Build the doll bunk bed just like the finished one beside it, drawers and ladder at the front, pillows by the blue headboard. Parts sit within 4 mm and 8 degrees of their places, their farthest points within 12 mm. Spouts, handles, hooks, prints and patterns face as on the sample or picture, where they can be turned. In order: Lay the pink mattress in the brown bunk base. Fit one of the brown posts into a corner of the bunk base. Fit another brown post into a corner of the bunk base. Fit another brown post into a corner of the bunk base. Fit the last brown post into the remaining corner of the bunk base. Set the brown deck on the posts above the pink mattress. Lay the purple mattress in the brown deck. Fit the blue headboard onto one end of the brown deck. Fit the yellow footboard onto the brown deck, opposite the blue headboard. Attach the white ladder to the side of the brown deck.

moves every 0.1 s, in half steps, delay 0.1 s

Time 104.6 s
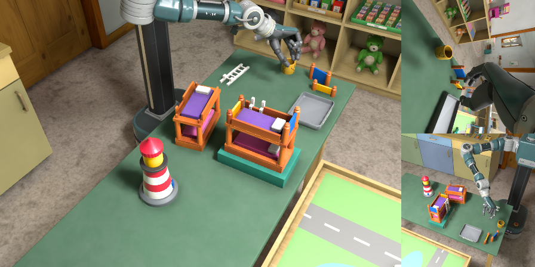C545 R569679512543581461568500574032t515523624i524571625m506570625r490541566l479539560e454616493

R587520548500514500500
R574518540500514500500e582524527
R562514534500512500500
R547516527500508500500
R529520517498506500500
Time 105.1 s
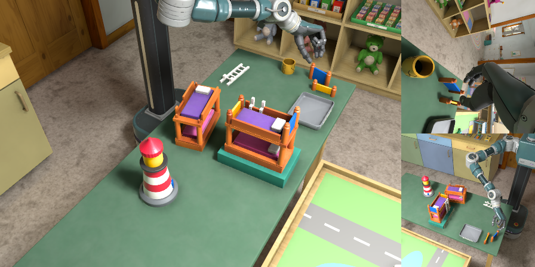C545 R589684523537582457576500566032t515523624i524570625m506570625r490541566l479539560e478622499

R515518508
hold
hold
hold
hold
R504516499t500504500i500495500m500495500
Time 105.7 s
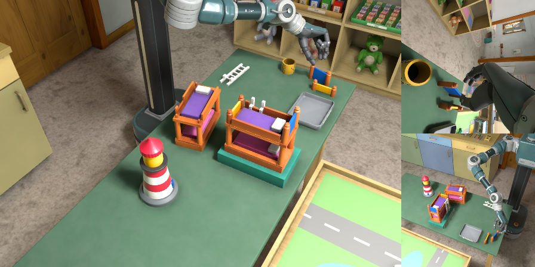C545 R592687524536582456577501564032t515523624i524570625m506570625r490541566l479539560e483625502

R507534495502498498500
R509542492t500504500i500495500m500495500
R509536490500500500500t500503500i500495500m500495500
R507528495t500503500i500495500m500495500
R504522497t500503500i500495500m500495500
